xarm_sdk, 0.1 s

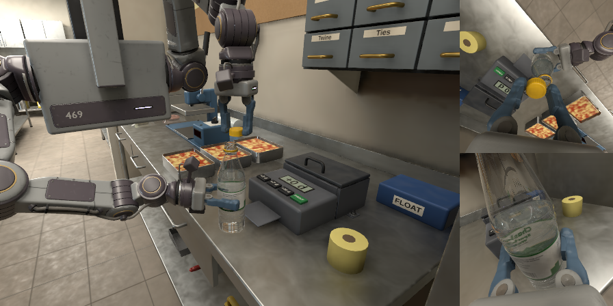R 336 192 986, 45 88 -12, 89 -46 0, 69. L 358 190 1154, 1 0 -100, -86 -50 -1, 30. Base. Camera 779 -72 1283, -81 47 -35, 51 86 -2
right.set_servo_cartesian([336.3, 191.8, 986.1, -179.1, -83.4, 61.8])
right.set_gripper_position(813)
left.set_servo_cartesian([357.7, 190.5, 1153.8, -179.7, -0.4, -59.8])
left.set_gripper_position(355)
base.move(0.0, 0.0, 0.0)

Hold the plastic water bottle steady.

right.set_servo_cartesian([337.2, 192.5, 985.6, -179.3, -83.2, 61.9])
right.set_gripper_position(638)
left.set_servo_cartesian([334.5, 190.0, 1152.8, -180.2, -0.1, -59.9])
left.set_gripper_position(4)
